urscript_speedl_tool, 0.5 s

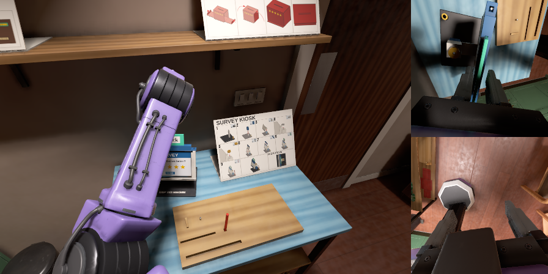R 481 352 -193, 0 100 0, 66 0 -76, 94. L -153 472 615, 0 97 -24, -1 -24 -97, 26. Base. Head 49 37. Camera 745, 0 60 80, 100 0 0

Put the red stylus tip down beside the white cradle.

speedl(in_tool([0.000, 0.000, 0.000, 0.00, 0.00, 0.00]), a=5) # right
rq_move(0) # right
speedl(in_tool([0.090, 0.000, -0.083, 0.03, -0.01, 0.03]), a=5) # left
rq_move(175) # left
set_base([0.000, 0.000, 0.000])
set_head([0.00, 0.00])
